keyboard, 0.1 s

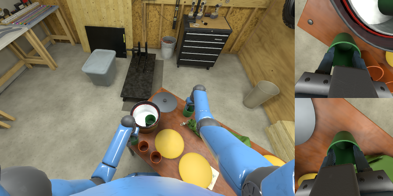R 330 843 513, 0 100 0, 100 0 5, 48. L -101 842 291, 0 100 0, 98 0 -20, 48. Base. Head 0 54. Camera 927, 0 81 59, 100 0 0

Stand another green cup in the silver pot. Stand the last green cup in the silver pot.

R> r8 z3 L> r8 z3
